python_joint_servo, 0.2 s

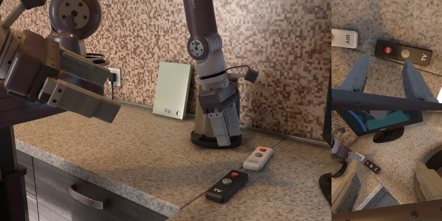R joints -9 -10 52 128 -59 -58 -152, 335 19 1179, 41 80 -44, 79 -55 -27, 94. L joints 47 14 51 104 135 8 4, 311 424 1002, 26 13 -96, 11 -99 -11, 55. Torso joints 863. Camera 712 -300 1282, -62 74 -26, 77 64 0
right.servo_j([-0.154, -0.181, 0.905, 2.235, -1.031, -1.012, -2.657])
right.gripper.move(0.094)
left.servo_j([0.816, 0.251, 0.884, 1.823, 2.355, 0.137, 0.077])
left.gripper.move(0.055)
torso.move(0.863)

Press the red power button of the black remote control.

left.servo_j([0.841, 0.203, 0.764, 1.995, 2.279, 0.134, 0.130])
left.gripper.move(0.080)
